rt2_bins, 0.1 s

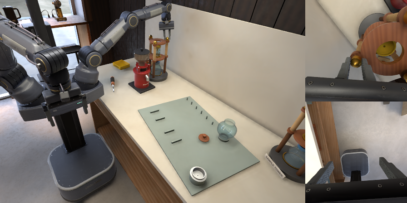R 511 -57 318, 0 0 -100, 0 -100 0, 110. L 25 840 332, 1 18 -98, -68 -72 -14, 26. Base. Camera 1094 -131 781, -62 50 -60, 60 80 4

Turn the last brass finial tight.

0 128 128 128 128 128 128 0 128 128 128 129 130 121 161 128 128 128
